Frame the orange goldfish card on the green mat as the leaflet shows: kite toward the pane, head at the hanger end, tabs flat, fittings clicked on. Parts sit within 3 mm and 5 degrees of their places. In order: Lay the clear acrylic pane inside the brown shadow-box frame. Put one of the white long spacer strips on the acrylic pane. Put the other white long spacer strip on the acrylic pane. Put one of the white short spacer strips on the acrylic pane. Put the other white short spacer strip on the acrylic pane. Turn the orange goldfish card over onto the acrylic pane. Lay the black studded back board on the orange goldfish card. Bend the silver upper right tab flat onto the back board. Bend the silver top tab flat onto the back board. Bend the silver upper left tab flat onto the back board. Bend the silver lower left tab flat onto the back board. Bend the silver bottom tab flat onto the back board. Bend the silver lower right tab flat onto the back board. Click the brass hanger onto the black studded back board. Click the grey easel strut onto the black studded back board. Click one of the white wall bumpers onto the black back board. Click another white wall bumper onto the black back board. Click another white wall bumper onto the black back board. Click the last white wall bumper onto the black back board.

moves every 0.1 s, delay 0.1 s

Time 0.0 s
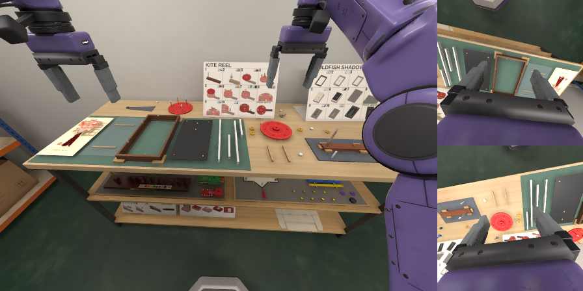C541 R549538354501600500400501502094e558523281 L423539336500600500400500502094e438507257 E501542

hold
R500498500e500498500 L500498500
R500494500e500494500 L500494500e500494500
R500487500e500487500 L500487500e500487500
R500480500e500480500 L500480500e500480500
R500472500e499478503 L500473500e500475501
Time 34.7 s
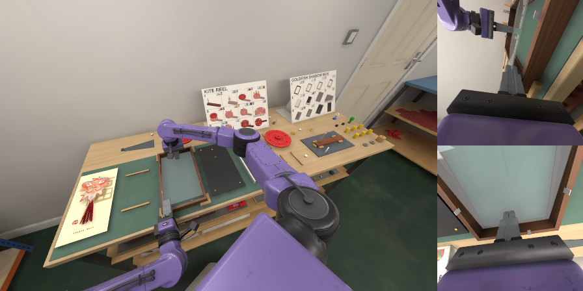C544 R443652379496599513405501468000e524591344 L448644314467515593505599486001e395609225 E457545

hold
hold
L500500500
L501499496
L503498491
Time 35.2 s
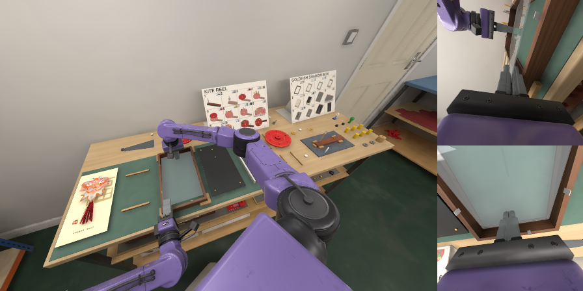C544 R443652379497599513405501468000e524591344 L448643314467515593505599486007e396609225 E457545

L504497486
L505497484
L505497484e499505492
L505497486
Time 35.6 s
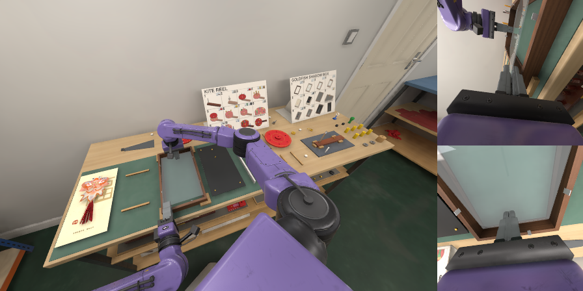C544 R444652379497599513405501468000e524591344 L449643311467515593505599486007e395609224 E457545

L503497490
hold
hold
hold
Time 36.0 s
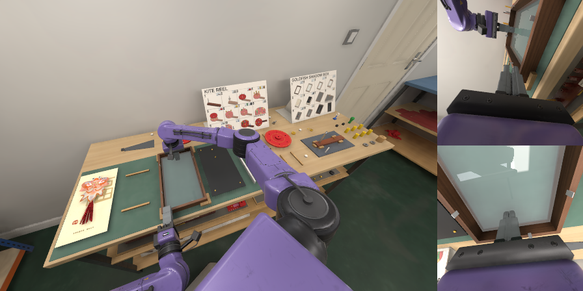C544 R444654379497599513405501468000e524591344 L450642306467515593505599486006e395610222 E457545

hold
R500489500 L500495491
R502476500 L497490482500500500540
R513464497 L480488474500500500540
R527462493499500500520e532486508 L460491472501500500540
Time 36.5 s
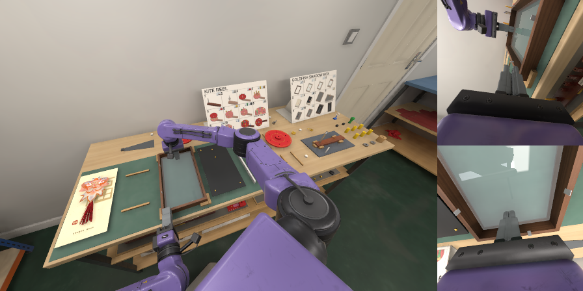C545 R444651378497599513405501468000e525590344 L450641303467515593505599486008e394610220 E457545

R546472488498500499500e549489508 L441495472501500500515
R561485484497500499500e562493505 L432498473
R572495482496500498500e571493500 L428499474
R576499480496500498500e575495493 L427499474501500500500
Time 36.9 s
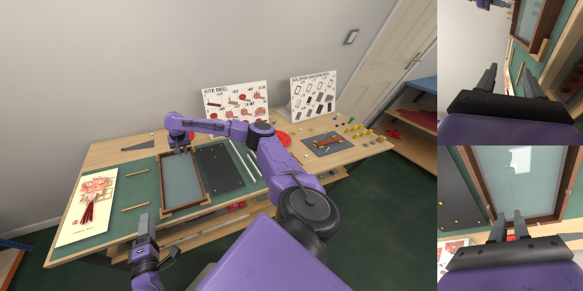C544 R454641376497599512405501468020e539586347 L437638295468514594505599487054e384600204 E457545

R577500480496499498500 L426498474
R577500480496499498500 L426499473
R576500480496500498500 L426499473
R577500480496500498500 L426500473501499501500
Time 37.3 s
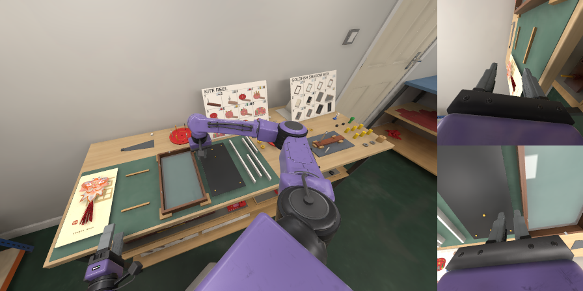C544 R482640369498600509406501467020e564583343 L409638286468513594505599488054e380587179 E457545

R577500479495500498500 L427499473
R576500479 L429500474
R576501480496500498500 L439500478500500500500
R574502480496500498500 L453500482
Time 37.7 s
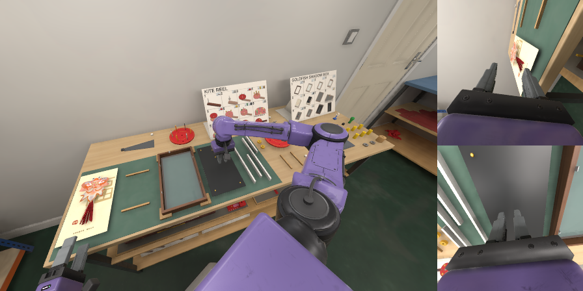C544 R507640362499600505406501467020e587577332 L384637277467512594504599489054e385581160 E457545

R566506483e539479452 L472500489
R555510485497500499500e530482458
R543514489
R532515492
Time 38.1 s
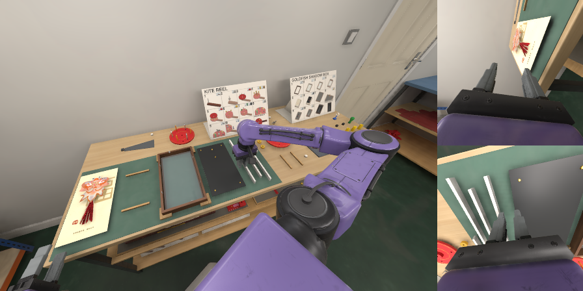C544 R530642356500600501406501467020e601571315 L372637272468512594504599489054e389580154 E457545

R519512495
R509507498
L500500500
hold
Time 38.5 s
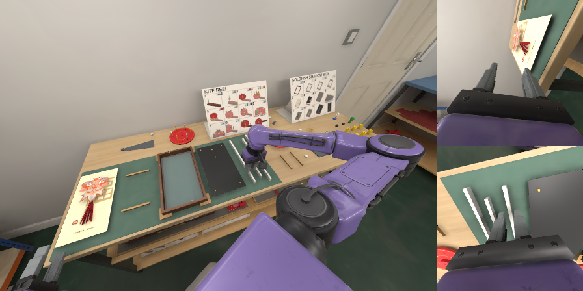C544 R538646354500600500406501467020e605569309 L371637272467512594504599489054e389580154 E457545

hold
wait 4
R501508499500499500500
R502517497500498500500
R502524497
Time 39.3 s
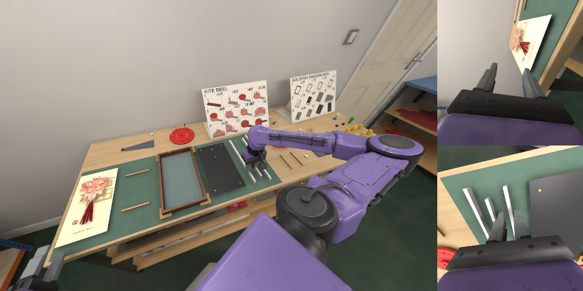C544 R538646354501600500406501467020e605569309 L371638272467512594504599489054e389580154 E457545

R501524498
R500516500
R500508500
R500502500
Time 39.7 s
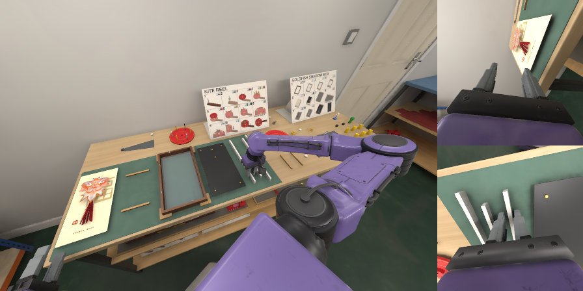C544 R539655353501600500406501465020e604570310 L371638272467512594504599489054e389580154 E457545

hold
hold
R500500500500500500480
hold
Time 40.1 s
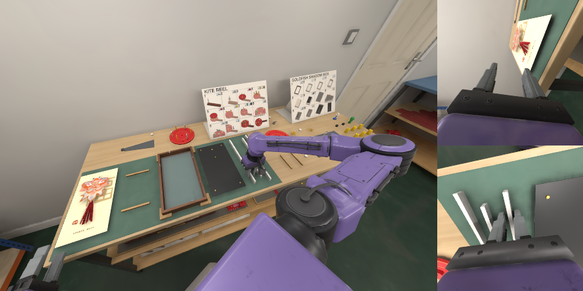C544 R539655353501600500406501465020e604570311 L371638272467512594504599489054e389580154 E457545

hold
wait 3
R500487500
R499473499
R492460497
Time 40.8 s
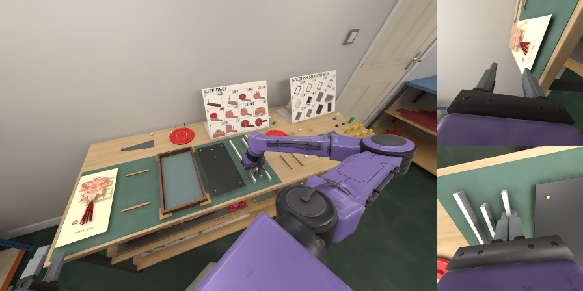C544 R539654353501600500406501465007e604570310 L371638272467512594504599489054e389580154 E457545

R483457493
R463466487
R445480481
R431492476499500500500
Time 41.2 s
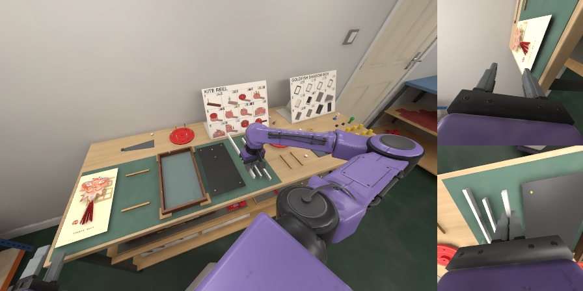C544 R534641352501600501406501465007e604569310 L371637272467512594504599489054e388580154 E457545

R426498474499501500500
R425499474
R425500473
R425500473
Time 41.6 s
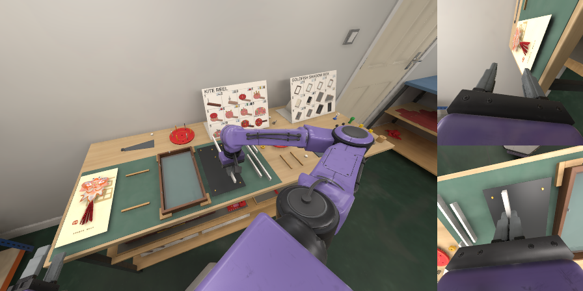C544 R510639343501600500406501466007e591576327 L371638272467512594504599488054e389580153 E457545

R425500473e428524539
R425500473
R425500473500501501500
R425499474e420511517
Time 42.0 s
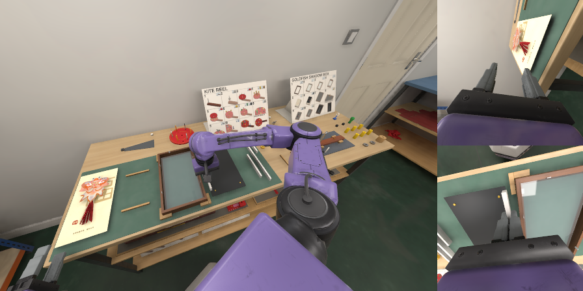C544 R485639334502600499406501466007e567584342 L371638272467512594504599488054e389580154 E457545

R426500474e421509509
R433503477e429508502
R443506480e440506497
R456510485e454508494
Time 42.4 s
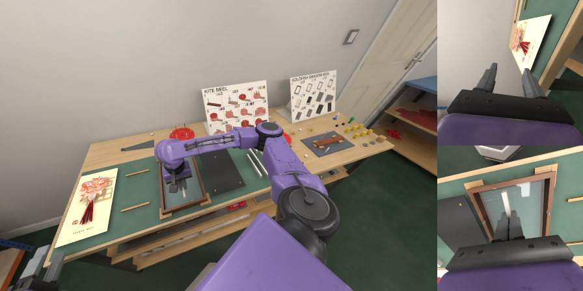C544 R460639326502600499406501467007e540587347 L371638272467512594504599489054e389580154 E457545

R467512489e468508494
R480510493e481508495
hold
hold
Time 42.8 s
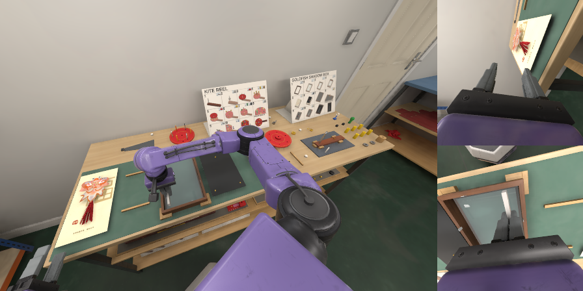C544 R447643321501600500406501467007e527589345 L371638272467512594504599489054e389580154 E457545

hold
hold
hold
hold
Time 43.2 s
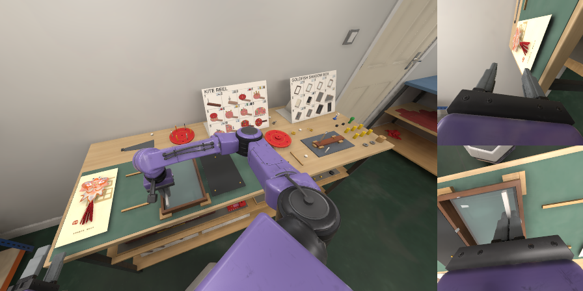C544 R446643321500600500406500467007e527590345 L371638272467512594504599489054e389580154 E457545

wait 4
R499509500
R498517499500501500500
R498524499
R499524499
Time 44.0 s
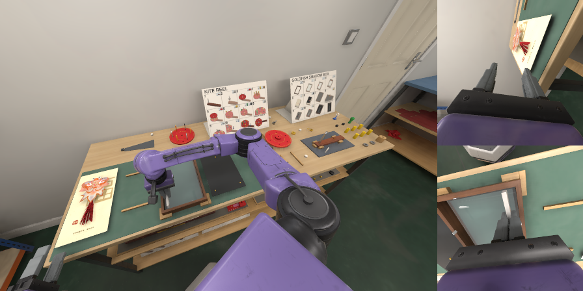C544 R446646321501600500406501467007e526591344 L371638272467512594504599489054e389580154 E457545

R500520500e501513497
R500515500
R500509500
R500504500500500500514
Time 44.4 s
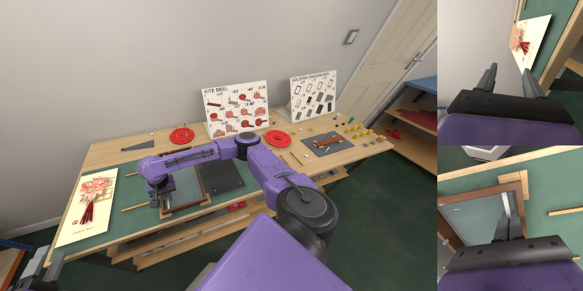C544 R445653321500600500405500468007e526595343 L371638272467512594504599489054e389580154 E457545

R501502499499500500506
R500499500499500500500
R499490500
R500480503
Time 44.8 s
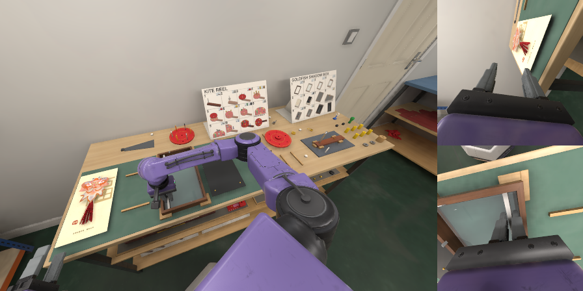C544 R446654321500600500405500468013e526595343 L371637272467512594504599489054e389580154 E457545

R502477516
R504482532e510492504
R505493549e513498503
R505504557500500500500e512504501
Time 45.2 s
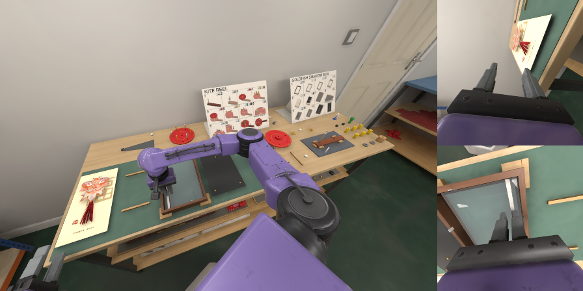C544 R446647327500600500405500468013e528591345 L371637272467512594504599489054e389580154 E457545

R501515557e506508499
R497520548e499511497
R490518529e490509496
R484512511
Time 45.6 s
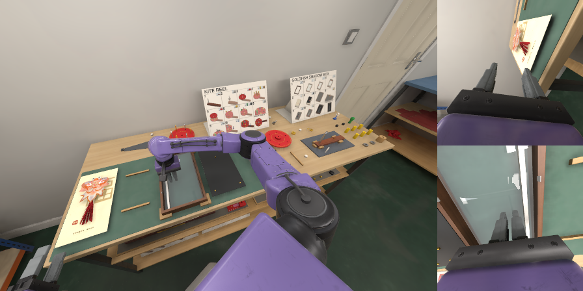C544 R446651343501600499405500468013e530594344 L371638272467512594504599489054e389580154 E457545

R483505499
R485502496
R488500495
R490500496
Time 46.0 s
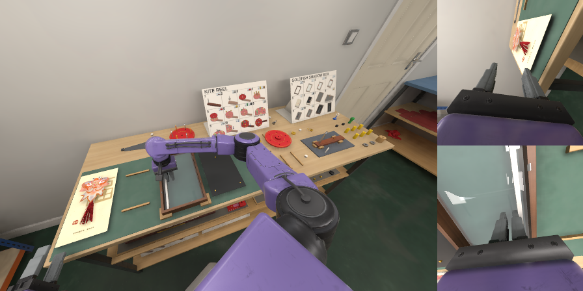C544 R441654346501600500405501468013e525595343 L371638272467512594504599489054e389580154 E457545

R493500497
hold
hold
hold
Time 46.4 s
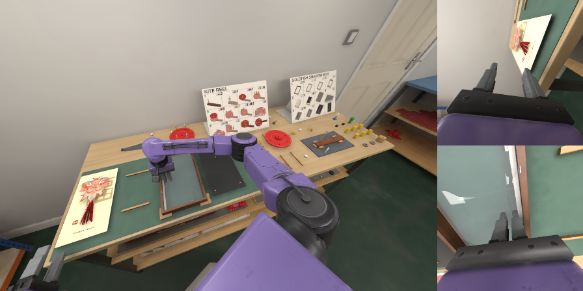C544 R439654345501600500405500468013e523595342 L371638272467512594504599489054e389580154 E457545

hold
R505497502
R509492503
R510477503e510491505
R511465503500500500507e511486506
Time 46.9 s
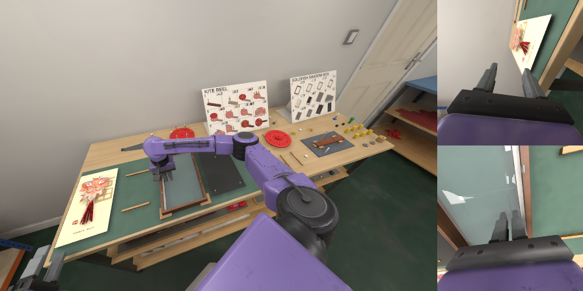C544 R440653345500600500405500468013e524594343 L372638272467512594504599489054e389580154 E457545

R524462503e524485508
R542469505
R561482507
R572491508e570491503
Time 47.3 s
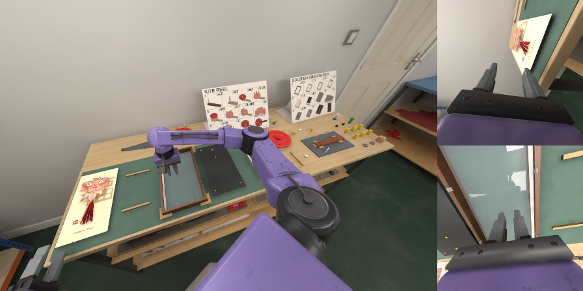C544 R448642347500600500405500467020e532590346 L372638272467512594504599489054e389580154 E457545

R577498508e576494496
R579500508e577493489
R579500508
R579500508
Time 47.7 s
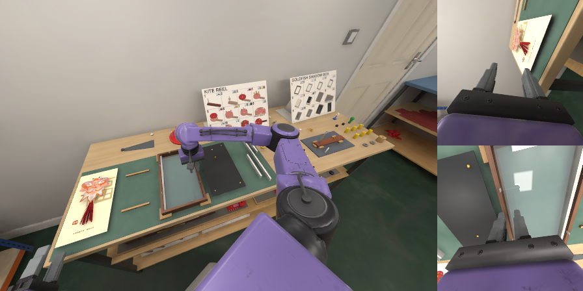C544 R475640350499600500405500467020e556587345 L371638272467512594504599489054e389580154 E457545

R579500508 L500500500
R579500508
R579501508
R579500508
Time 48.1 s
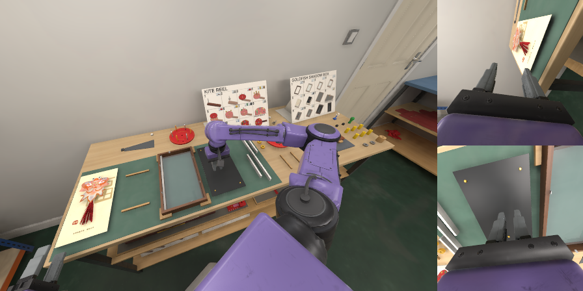C544 R498640352500600500405500468020e581580336 L371638272467512594504599489054e389580154 E457545

R580500508
R580500509
R579500509e538474443
R577501508
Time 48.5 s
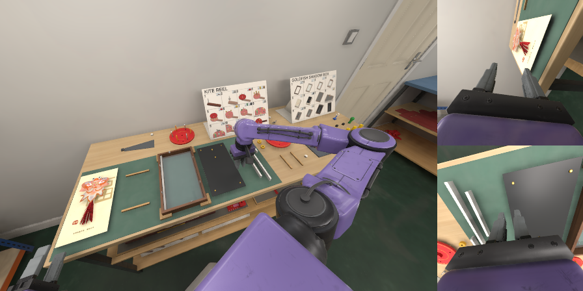C544 R525640355500600500405500467020e599571318 L371638272467512594504599489054e389580154 E457545

R568505507
R558509506
R544514505
R533516504
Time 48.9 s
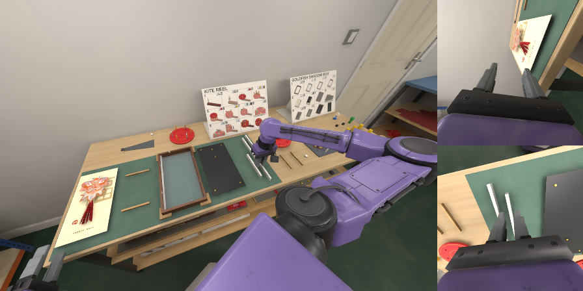C544 R549641357500600500406500467020e608565302 L371637272467512594504599489054e389580154 E457545

R520513502
R510507501501500500500
hold
hold
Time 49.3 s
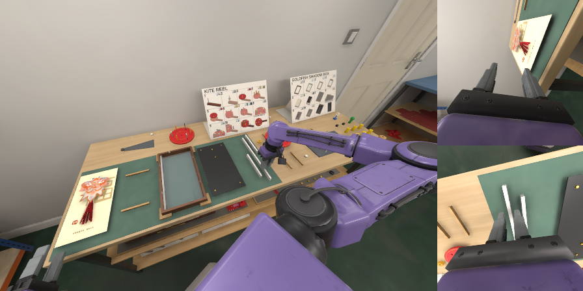C544 R558645358500600500405500467020e609564297 L371637272467512594504599489054e389580153 E457545

hold
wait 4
R500509498500499500500
R501518497
R502525497499499500500
